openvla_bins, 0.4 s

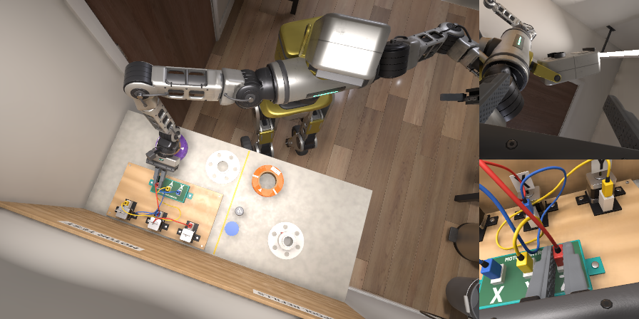R -312 91 1132, -28 91 30, -95 -32 7, 11. L 628 -182 826, -97 5 -24, 25 8 -97, 110. Base. Camera 1187, -1 -21 -98

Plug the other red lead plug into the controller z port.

129 125 126 128 128 128 60 128 128 128 128 128 128 255 128 128 128
